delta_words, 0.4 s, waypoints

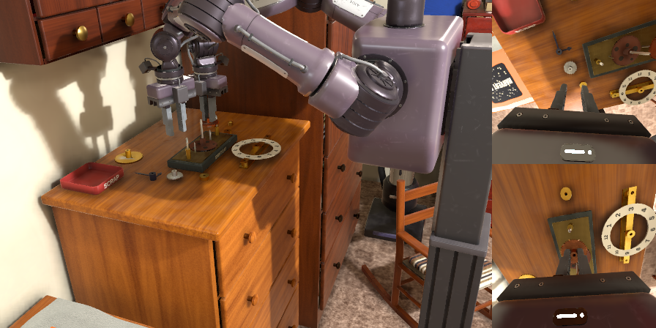R -128 475 1312, 0 100 0, 88 0 -47, 13. L -192 431 1115, 1 100 0, 71 0 71, 28. Base. Camera 574, -2 43 90, 100 4 0

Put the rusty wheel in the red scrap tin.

R right 3 up 31 away 29 close 13 L right 7 away 24 tipaway 4 tipleft 4 B500500500
